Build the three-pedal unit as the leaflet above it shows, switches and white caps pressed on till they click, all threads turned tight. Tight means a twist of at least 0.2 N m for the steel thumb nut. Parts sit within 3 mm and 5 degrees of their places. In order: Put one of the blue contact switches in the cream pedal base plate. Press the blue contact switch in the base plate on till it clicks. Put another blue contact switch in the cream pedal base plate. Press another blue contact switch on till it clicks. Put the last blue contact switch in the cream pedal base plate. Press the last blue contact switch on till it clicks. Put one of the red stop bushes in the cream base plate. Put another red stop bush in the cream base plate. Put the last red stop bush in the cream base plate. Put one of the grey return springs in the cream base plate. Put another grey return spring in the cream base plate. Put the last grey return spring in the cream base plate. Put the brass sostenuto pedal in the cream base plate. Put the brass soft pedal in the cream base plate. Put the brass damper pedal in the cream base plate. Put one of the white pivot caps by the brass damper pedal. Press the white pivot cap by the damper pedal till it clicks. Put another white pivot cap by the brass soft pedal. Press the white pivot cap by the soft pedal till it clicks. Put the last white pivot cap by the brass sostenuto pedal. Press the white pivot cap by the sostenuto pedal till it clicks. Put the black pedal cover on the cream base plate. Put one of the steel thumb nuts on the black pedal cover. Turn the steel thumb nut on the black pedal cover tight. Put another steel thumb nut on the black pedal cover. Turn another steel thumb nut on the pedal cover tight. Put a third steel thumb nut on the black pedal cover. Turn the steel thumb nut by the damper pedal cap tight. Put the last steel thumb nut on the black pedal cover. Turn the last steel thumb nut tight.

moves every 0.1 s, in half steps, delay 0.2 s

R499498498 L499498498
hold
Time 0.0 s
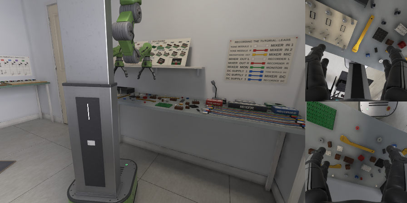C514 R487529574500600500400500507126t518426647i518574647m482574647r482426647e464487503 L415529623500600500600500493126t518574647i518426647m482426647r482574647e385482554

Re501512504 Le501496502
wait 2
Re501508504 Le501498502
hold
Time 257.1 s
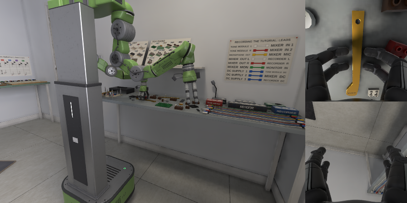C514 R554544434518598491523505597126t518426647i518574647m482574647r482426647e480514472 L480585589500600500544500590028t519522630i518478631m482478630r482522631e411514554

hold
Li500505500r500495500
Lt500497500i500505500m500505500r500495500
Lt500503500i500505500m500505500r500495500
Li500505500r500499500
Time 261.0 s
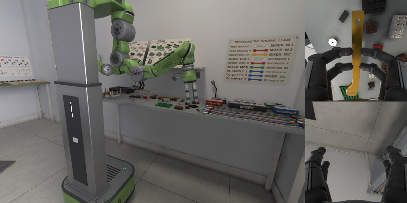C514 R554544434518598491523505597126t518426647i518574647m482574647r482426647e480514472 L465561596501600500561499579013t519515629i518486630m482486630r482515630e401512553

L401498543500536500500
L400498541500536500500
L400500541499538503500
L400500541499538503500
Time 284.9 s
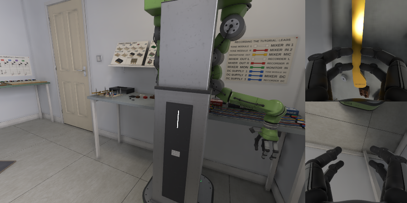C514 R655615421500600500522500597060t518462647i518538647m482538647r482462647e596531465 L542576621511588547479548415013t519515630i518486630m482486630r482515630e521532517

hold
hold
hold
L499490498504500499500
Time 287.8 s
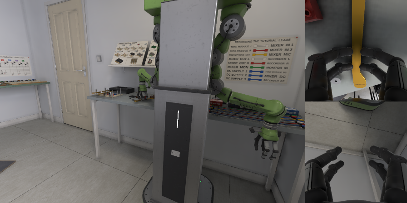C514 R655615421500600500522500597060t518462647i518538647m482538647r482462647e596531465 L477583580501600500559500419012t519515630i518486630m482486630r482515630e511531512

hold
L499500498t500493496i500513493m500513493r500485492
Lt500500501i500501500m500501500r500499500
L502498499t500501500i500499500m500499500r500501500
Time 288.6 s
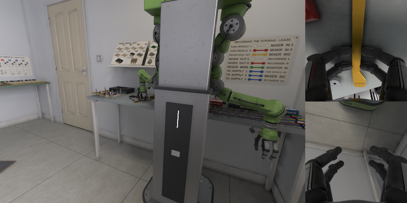C514 R655615421500600500522500597060t518462647i518538647m482538647r482462647e596531465 L478585580500600500559500419016t519517630i518485631m482485630r482517631e511531511

Li500497500r500502500
Lm500498501
hold
L499496498
L499488498m500499500
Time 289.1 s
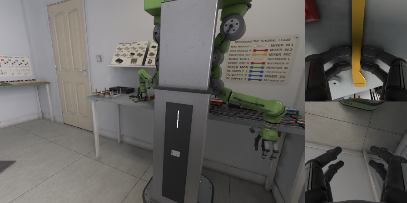C514 R655615421500600500522500597060t518462647i518538647m482538647r482462647e596531465 L478585580500600500559500419022t519519630i518482630m482482630r482519630e512531511

L500480500
L500476500
L504476502t500503500i500497500m500497500r500503500
L512478507
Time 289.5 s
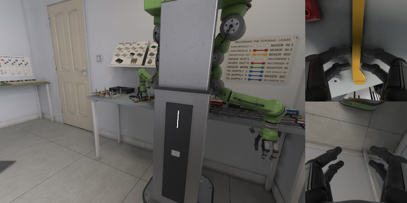C514 R655615421500600500522500597060t518462647i518538647m482538647r482462647e596531465 L477582580500600500559500419022t519519630i518481630m482481630r482519630e511531512

L522476514498500501500r500502500
L534466525
L538470527
L529488521
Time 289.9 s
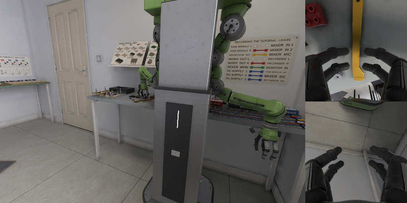C514 R655615421500600500522500597060t518462647i518538647m482538647r482462647e596531465 L480577581500600500559500419028t519522630i518478630m482478631r482522630e511530513

L517506510
L507514503
L502512499
hold
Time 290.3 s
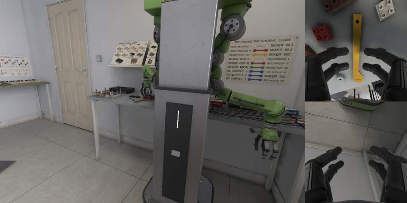C514 R655615421500600500522500597060t518462647i518538647m482538647r482462647e596531465 L486574586500600499559500419028t519522630i518478630m482478631r482522630e512529516

L499500498501500502500
hold
hold
L497508499502502499500
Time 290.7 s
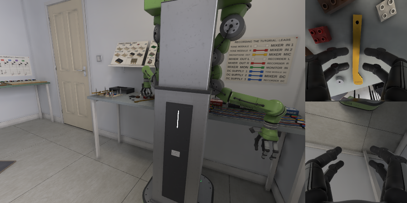C514 R655615421500600500522500597060t518462647i518538647m482538647r482462647e596531465 L486576586499600500559500419028t519522630i518478630m482478631r482522630e512530515

L497520499
L497530499
L500536500
L500532500
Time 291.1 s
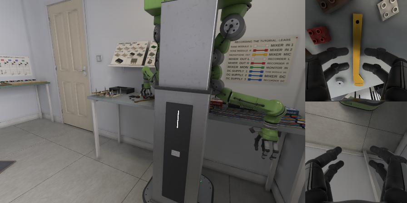C514 R655615421500600500522500597060t518462647i518538647m482538647r482462647e596531465 L486578586500600500558500419028t519522630i518478630m482478631r482522630e512530515

L499520498
L501508497
hold
hold
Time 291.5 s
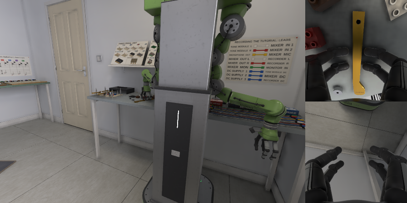C514 R655615421500600500522500597060t518462647i518538647m482538647r482462647e596531465 L486585586500600500559500419028t519522630i518478630m482478631r482522630e512532514

hold
L500500500t500494500i500504500m500505500r500495500
hold
Li500504500m500505500r500495500
Lt499500500i500504500m500505500r500495500
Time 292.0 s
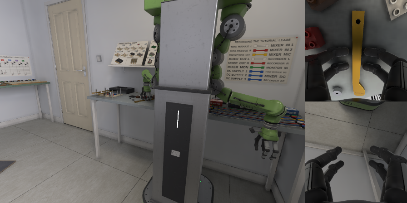C514 R655615421500600500522500597060t518462647i518538647m482538647r482462647e596531465 L486585586500600500558501419028t519522630i518478630m482478631r482522630e512532514

Lt500503500i500504500m500505500r500495500
Li500504500m500505500r500501500
Li500504501m500500499r500501500
Lt500496499i500505498m500506497r500494497
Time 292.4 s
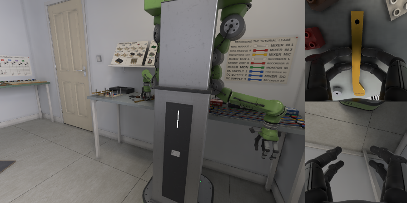C514 R655615421500600500522500597060t518462647i518538647m482538647r482462647e596531465 L486585586500600500558501419018t518518630i518484630m482484631r482516631e512532514

Lt500488495i500514492m500515491r500482491
Lt500483490i500522484m500523484r500474483
Lt500484491i500523483m500524483r500473482
Lr500474482
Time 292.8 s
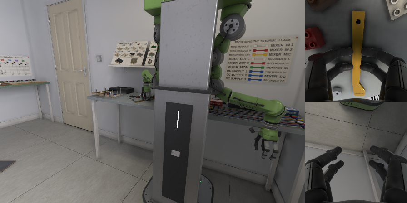C514 R655615421500600500522500597060t518462647i518538647m482538647r482462647e596531465 L486585586500600500559501419013t519516629i518487630m482487630r482515630e512532514

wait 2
L499492498
L499482498
L500468500
L500456500
L502452499
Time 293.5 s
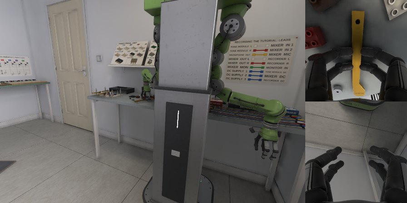C514 R655615421500600500522500597060t518462647i518538647m482538647r482462647e596531465 L486583586500600501558501419013t519515630i518487630m482487630r482515630e512531514

L501460497
L500474500
L500488500
hold
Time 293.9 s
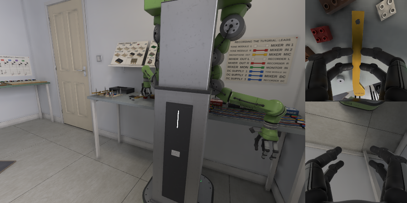C514 R655615421500600500522500597060t518462647i518538647m482538647r482462647e596531465 L486575586500600501559501419013t519515630i518487630m482487630r482515630e512530515

hold
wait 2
B498504500
B494512500
B490520500
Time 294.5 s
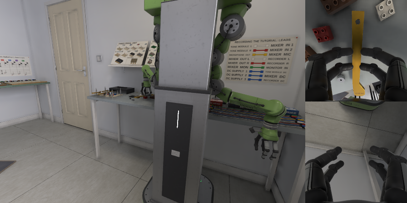C514 R655615421500600500522500597060t518462647i518538647m482538647r482462647e596531465 L486574586500600501558501419013t519515630i518487630m482487630r482515630e512529516

B487528500
B483536500
B479543500
B476548500
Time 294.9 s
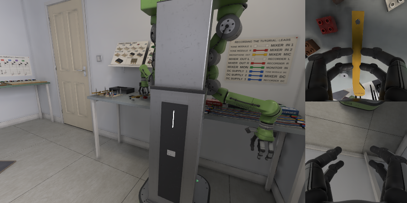C514 R647615421500600500522500597060t518462647i518538647m482538647r482462647e587531465 L478574586499600501558501419013t519515630i518487630m482487630r482515630e503530515

B474553501
B472558501
B471561500
B470562500
